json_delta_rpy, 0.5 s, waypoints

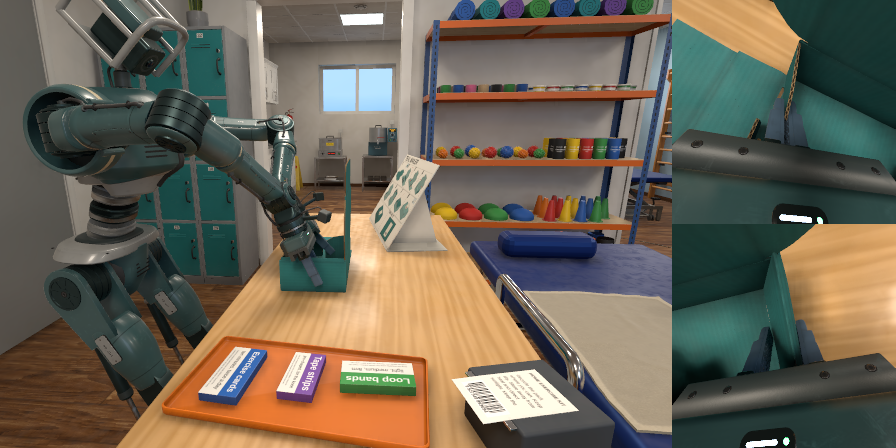R 525 -112 32, 41 2 -91, 2 -100 -1, 31. L 529 97 33, 64 17 -75, 26 -97 0, 3. Base. Camera 655 -975 386, -10 96 -25, 100 10 -1

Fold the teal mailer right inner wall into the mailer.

{"right": {"position": {"x": 2.5, "y": -11.9, "z": -8.6}, "rotation": {"roll": -0.3, "pitch": 0.0, "yaw": -0.5}, "grip": 0.17}, "left": {"position": {"x": 1.0, "y": 0.4, "z": -12.0}, "rotation": {"roll": 0.0, "pitch": 0.0, "yaw": -0.5}, "grip": 0.03}, "base": {"forward": 0.1, "left": -0.2, "turn_left": 0.0}}
